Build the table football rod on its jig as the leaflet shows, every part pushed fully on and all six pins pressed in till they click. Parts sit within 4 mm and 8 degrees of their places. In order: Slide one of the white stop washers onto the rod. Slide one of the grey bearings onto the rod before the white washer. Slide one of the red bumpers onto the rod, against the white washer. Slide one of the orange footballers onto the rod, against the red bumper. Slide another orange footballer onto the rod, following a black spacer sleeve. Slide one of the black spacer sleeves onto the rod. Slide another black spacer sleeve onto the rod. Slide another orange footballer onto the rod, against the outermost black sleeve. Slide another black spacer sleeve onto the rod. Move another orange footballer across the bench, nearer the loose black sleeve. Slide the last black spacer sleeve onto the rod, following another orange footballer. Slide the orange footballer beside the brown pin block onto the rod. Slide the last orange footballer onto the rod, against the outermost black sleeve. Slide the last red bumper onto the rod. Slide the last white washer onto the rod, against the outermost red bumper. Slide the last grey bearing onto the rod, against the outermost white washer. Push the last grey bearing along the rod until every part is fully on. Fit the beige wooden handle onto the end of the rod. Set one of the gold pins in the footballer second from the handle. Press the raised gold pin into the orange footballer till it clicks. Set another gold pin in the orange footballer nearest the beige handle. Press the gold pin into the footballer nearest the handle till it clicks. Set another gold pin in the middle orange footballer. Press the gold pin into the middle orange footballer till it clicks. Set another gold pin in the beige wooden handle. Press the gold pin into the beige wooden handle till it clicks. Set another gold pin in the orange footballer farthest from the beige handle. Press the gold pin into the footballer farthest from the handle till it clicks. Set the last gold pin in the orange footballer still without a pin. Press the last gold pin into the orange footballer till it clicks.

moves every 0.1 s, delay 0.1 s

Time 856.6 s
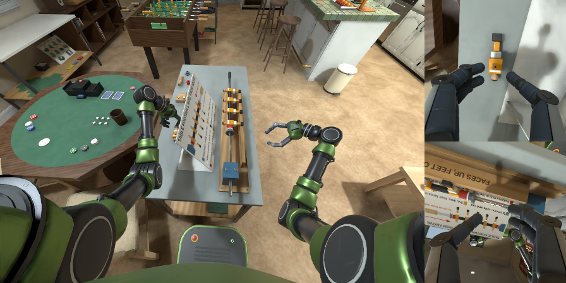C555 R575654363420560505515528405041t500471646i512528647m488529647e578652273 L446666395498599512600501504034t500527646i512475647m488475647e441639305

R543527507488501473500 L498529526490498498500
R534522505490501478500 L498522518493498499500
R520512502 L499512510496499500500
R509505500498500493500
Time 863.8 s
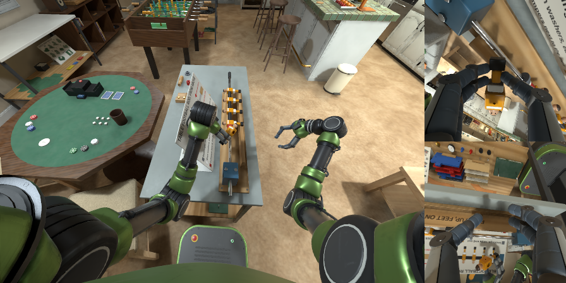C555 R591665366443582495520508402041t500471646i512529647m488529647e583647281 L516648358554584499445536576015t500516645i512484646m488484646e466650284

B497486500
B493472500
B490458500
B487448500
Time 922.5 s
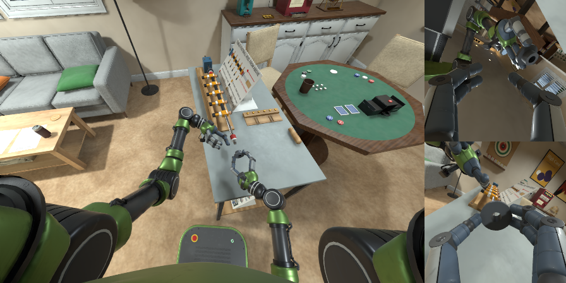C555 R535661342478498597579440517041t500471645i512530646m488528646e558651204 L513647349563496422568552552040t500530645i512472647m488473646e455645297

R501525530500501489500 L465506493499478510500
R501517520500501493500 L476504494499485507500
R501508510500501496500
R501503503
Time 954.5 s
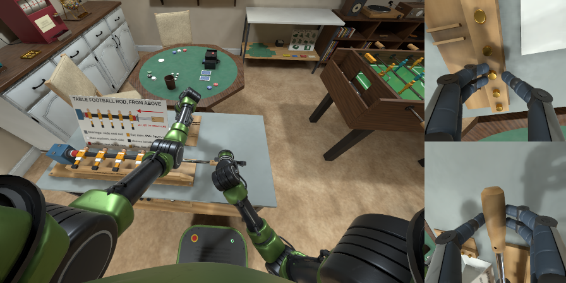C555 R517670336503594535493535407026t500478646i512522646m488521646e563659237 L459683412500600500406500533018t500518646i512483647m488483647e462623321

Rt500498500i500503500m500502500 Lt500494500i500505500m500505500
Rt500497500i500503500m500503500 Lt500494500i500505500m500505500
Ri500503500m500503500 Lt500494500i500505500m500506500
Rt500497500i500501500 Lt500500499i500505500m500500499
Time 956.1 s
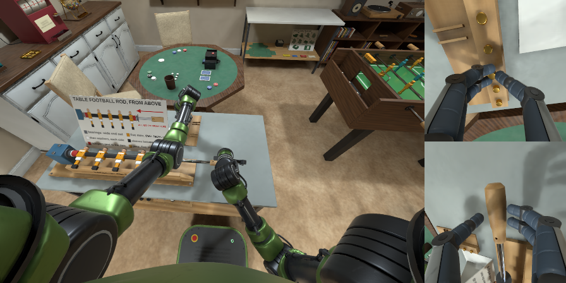C555 R517665335503594535493535407037t500473646i512527646m488527646e562659239 L459679412500600500406500533001t500508645i512492646m488488648e462623321

R500494498 L514464466490511505500m500510496
L515462447489514506500
L511463433491515506500t500490496i500506498m500511496
L502468426494513506500
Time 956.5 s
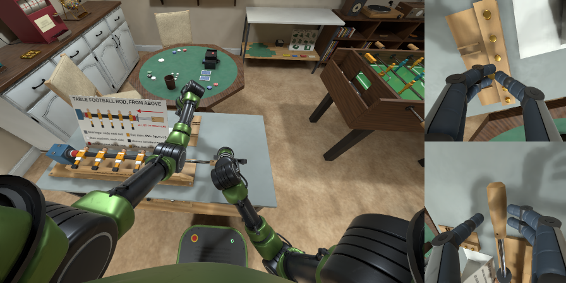C555 R517662334503594535493535407037t500473646i512527646m488527646e561659239 L463668403494599491409499542000t500508645i512492646m488488648e464627317

L489473425497510506500
L474477428499507505500
L459482434501504502500
L446486441501503498500
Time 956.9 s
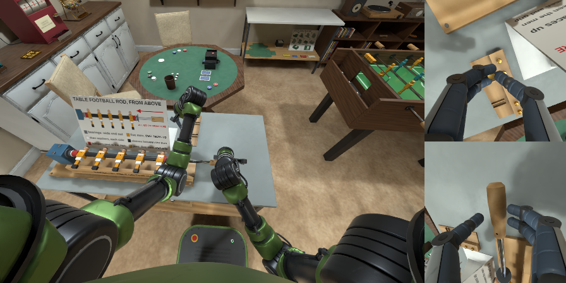C555 R516662334503594535493535407037t500473646i512527646m488527646e561659240 L461658379486598489416495554000t500507645i512493646m488488648e463642301

L436491448501501495500
L431495454501501493500
L428498458502500491500
L429500461502500491500
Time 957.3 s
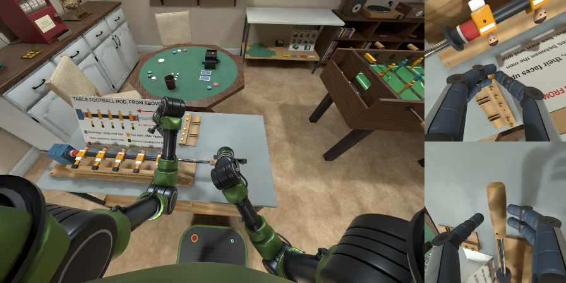C555 R517662334503594535493535407037t500473646i512527646m488527646e561659240 L442655361491599491417497556000t500507645i512493646m488488648e454651287

L432502464502499491500
L440502469502499492500
L452502475502500493500
L467501482502500495500
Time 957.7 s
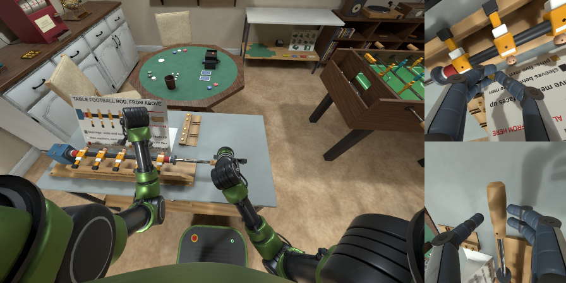C555 R517662334503594535493535407037t500473646i512527646m488527646e561659240 L420655349502600494417505556000t500507645i512493646m488488648e444654277

L482500490
hold
hold
hold
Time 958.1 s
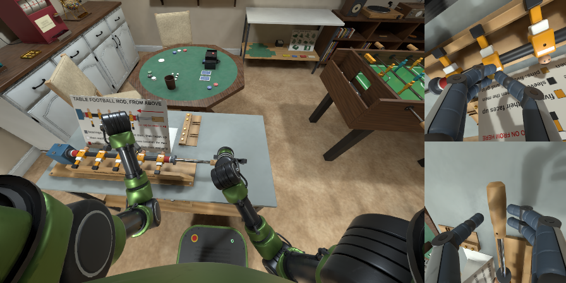C555 R517662334503594535493535407037t500473646i512527646m488527646e561659240 L411656345507600496418508556000t500507645i512493646m488488648e441655275

hold
hold
L501500499
L502500499
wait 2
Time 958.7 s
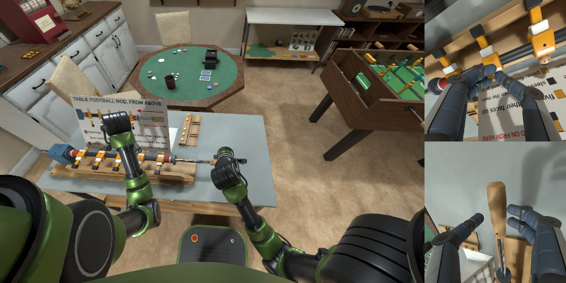C555 R517662334503594535493535407037t500473646i512527646m488527646e561659240 L411656345506600496417508556000t500507645i512493646m488488648e441655275

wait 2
L502501498
L503503497
L503504497
L502505498
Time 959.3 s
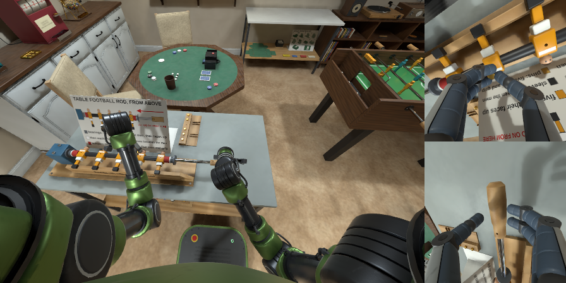C555 R517662334503594535493535407037t500473646i512527646m488527646e561659240 L412656344506600496417508556000t500507645i512493646m488488648e442655274

L501506499
L501506499
L500506499
L500506499
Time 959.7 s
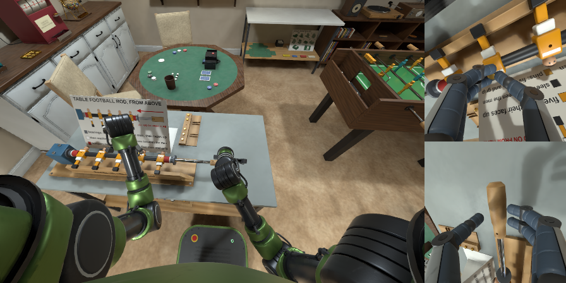C555 R517662334503594535493535407037t500473646i512527646m488527646e561659240 L412659344506600496417508556000t500507645i512493646m488488648e442656272

L500507499
L501507499
L501499499
hold
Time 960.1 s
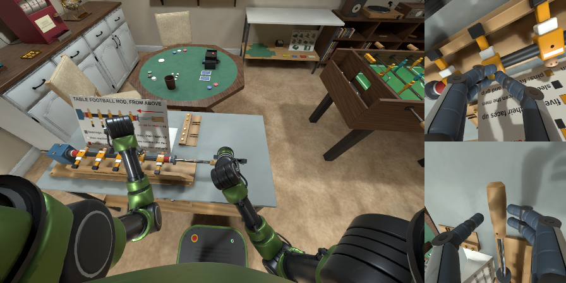C555 R517662335503594535493535407037t500473646i512527646m488527646e561659240 L412660344506600496417507556000t500507645i512494646m488488648e442656271

hold
hold
hold
hold
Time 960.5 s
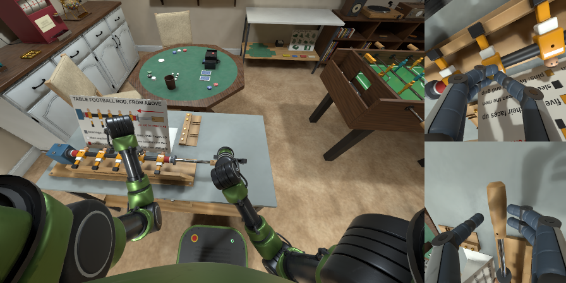C555 R517662334503594535493535407037t500473646i512527646m488527646e561659240 L412660344506600496417508556000t500506645i512496645m488488648e442656271

L500497498
L500496498
L501496498
L502497498
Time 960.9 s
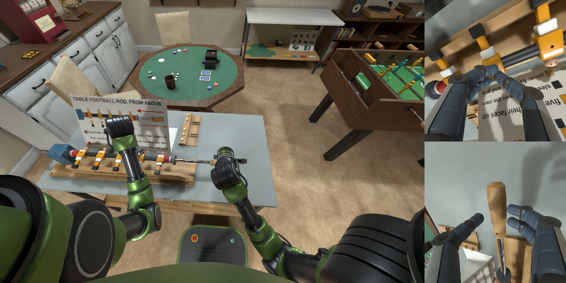C555 R517662334503594535493535407037t500473646i512527646m488527646e561659240 L412659344506600496417508556000t500506645i512496645m488487648e442656272

L502498498
hold
hold
hold
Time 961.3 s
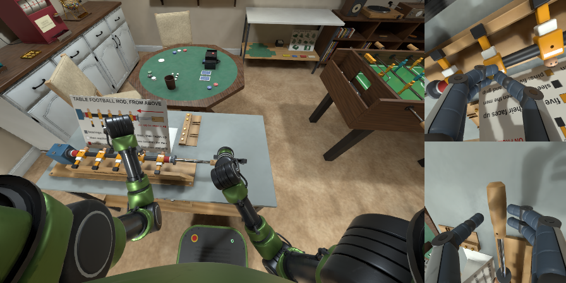C555 R517662334503594535493535407037t500473646i512527646m488527646e561659240 L412659344506600496417508556000t500506645i512496645m488487648e442656272

L500501499
L501503499
L501505499
L501506499
L500506499
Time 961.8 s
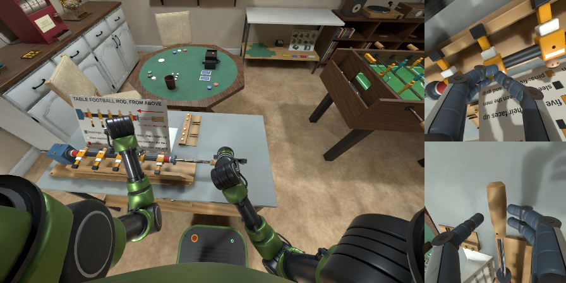C555 R517662334503594535493535407037t500473646i512527646m488527646e561659240 L412660344506600496417508556000t500506645i512496645m488488648e443656271

L500499499
hold
hold
hold
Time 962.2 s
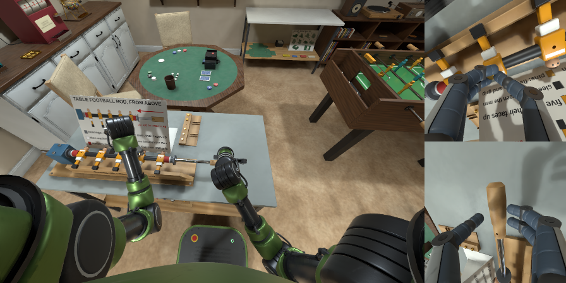C555 R517662334503594535493535407037t500473646i512527646m488527646e561659240 L412660344506600496417508556000t500506645i512496645m488487648e442656271

hold
hold
L501497499
L500496499
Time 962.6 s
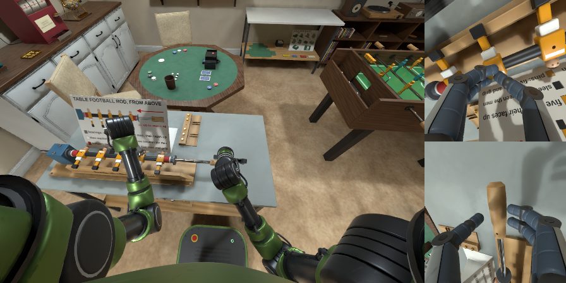C555 R517662334503594535493535407037t500473646i512527646m488527646e561659240 L412660344506600496417508556000t500506645i512496645m488487648e443656271

L499496500
L498497501
L498498501
hold
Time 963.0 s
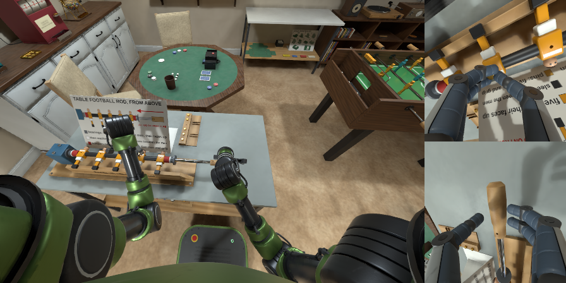C555 R517662334503594535493535407037t500473646i512527646m488527646e561659240 L412659344506600496417508556000t500506645i512496645m488487648e442656272

hold
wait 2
L501501499
L501503499
L500505499
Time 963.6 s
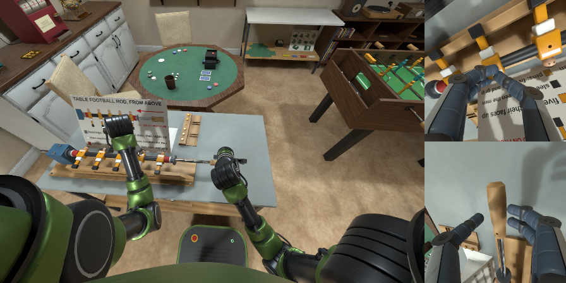C555 R517662334503594535493535407037t500473646i512527646m488527646e561659240 L412659344506600496417508556000t500506645i512496645m488487648e442656272

L500506499
L500506499
L501499499
hold
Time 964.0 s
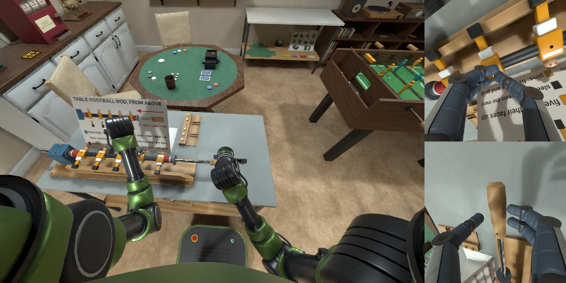C555 R516662335503594535493535407037t500473646i512527646m488527646e561659241 L411660344506600496417507556000t500506645i512497644m488487648e442656272

hold
hold
hold
hold
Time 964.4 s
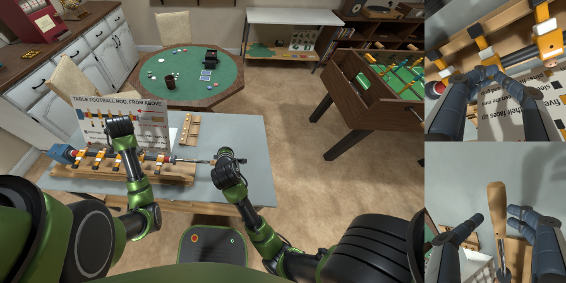C555 R517662334503594535493535407037t500473646i512527646m488527646e561659240 L412660344506600496417508556000t500506645i512497645m488487648e442656272

L500497499
L500496499
L501496500
L503497500
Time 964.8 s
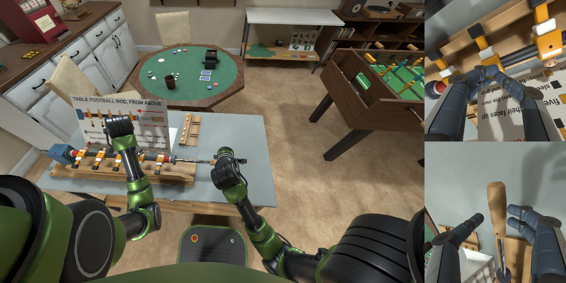C555 R517662334503594535493535407037t500473646i512527646m488527646e561659240 L412659344506600496417508556000t500506645i512497645m488487648e442656272

hold
hold
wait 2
L501500499
L501502499
